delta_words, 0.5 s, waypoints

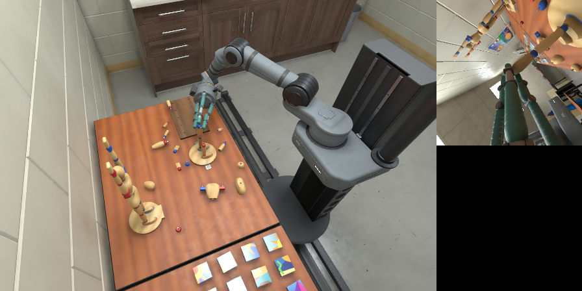R -74 744 679, -12 1 -99, 1 100 0, 25. Base. Camera 920, 0 79 61, 100 0 0

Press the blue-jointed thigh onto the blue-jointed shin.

R up 2 tipaway 0 open 24
